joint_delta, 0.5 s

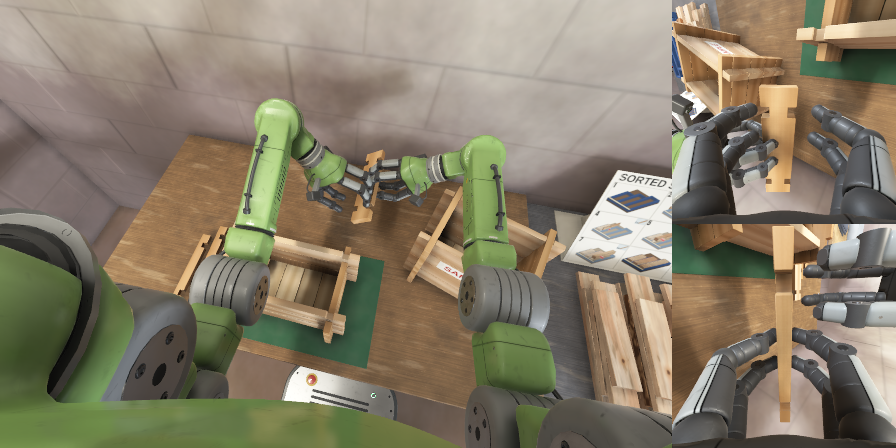R joints -3 7 60 24 88 -108 -53, 575 27 227, -1 80 -59, 0 59 80, 8, tips 18 -11 146, 18 13 146, -18 12 146, -18 -12 146. L joints 2 -14 74 48 86 -134 -31, 509 68 247, 1 -58 -82, 0 82 -58, 60, tips 18 38 146, 18 -38 146, -18 -38 146, -18 38 147. Torso joints 825. Base. Head 13 60. Camera 99 15 851, 48 11 -87, 22 -97 0

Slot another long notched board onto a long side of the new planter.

R369195756672300434718492t500532480i500456468m500457469r500542469 L598523475478441433420501t500500500i500499500m500500500r500501500 B500500500
